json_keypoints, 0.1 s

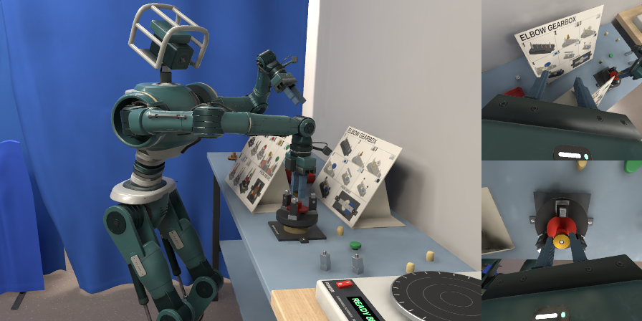R 554 -113 128, -1 -1 -100, 71 -70 0, 29. L 443 279 367, 70 -12 -70, -17 -99 1, 50. Base. Camera 906 -1562 580, -34 91 -23, 93 36 3
{"right": {"points": [554.6, -112.2, 248.0, 536.6, -95.9, 128.0, 571.4, -130.4, 128.1]}, "left": {"points": [358.7, 293.9, 451.5, 436.7, 244.5, 367.3, 448.5, 313.5, 366.8]}, "base": [0.0, 0.0, 0.000]}

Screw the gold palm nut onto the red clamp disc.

{"right": {"points": [554.7, -112.2, 238.8, 546.9, -106.1, 118.8, 561.1, -120.2, 118.8]}, "base": [0.0, -0.2, 0.000]}
